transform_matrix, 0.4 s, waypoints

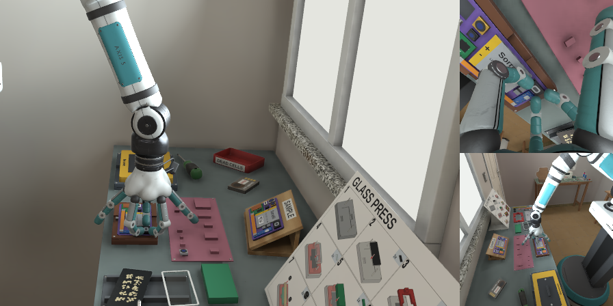R 557 -27 22, 0 0 -100, 16 -99 0, 24, tips 0 -20 132, 108 -35 133, 12 16 133, -13 16 133, -103 -33 137. Camera 698 -1165 615, 2 94 -33, 100 1 9
matrix: 0.987 0.158 0.001 0.557 0.158 -0.987 0.001 -0.027 0.001 -0.001 -1.000 0.022; gripper: 0.024; thumb: 0.000 -0.020 0.132; index: 0.108 -0.035 0.133; middle: 0.012 0.016 0.133; ring: -0.013 0.016 0.133; little: -0.103 -0.033 0.137

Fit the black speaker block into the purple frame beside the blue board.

matrix: 0.987 0.158 0.001 0.557 0.158 -0.987 0.001 -0.027 0.001 -0.001 -1.000 0.020; gripper: 0.025; thumb: 0.000 -0.021 0.132; index: 0.109 -0.035 0.133; middle: 0.012 0.017 0.133; ring: -0.013 0.017 0.133
